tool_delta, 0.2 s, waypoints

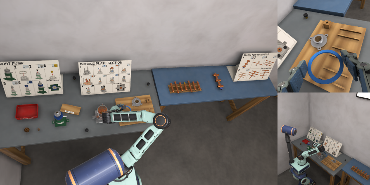R 160 1423 635, 49 69 53, 74 -1 -67, 79. Base. Camera 1598, 16 86 48, 98 -18 0

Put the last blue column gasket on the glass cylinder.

R494465462497504503496 B500500500
